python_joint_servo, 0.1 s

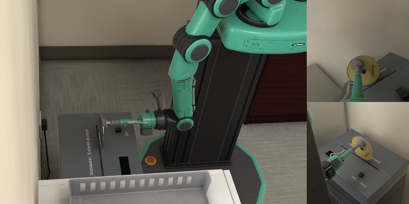R joints 74 95 51 45 14 -102 -143, 122 -446 702, 4 -100 1, -82 -4 -57, 0. Torso joints 739. Camera 1256 -615 1885, -70 20 -68, 17 98 12
arm.servo_j([1.288, 1.666, 0.895, 0.784, 0.246, -1.773, -2.491])
arm.gripper.move(0.000)
torso.move(0.739)

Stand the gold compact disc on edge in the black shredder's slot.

arm.servo_j([1.236, 1.669, 0.892, 0.782, 0.334, -1.761, -2.482])
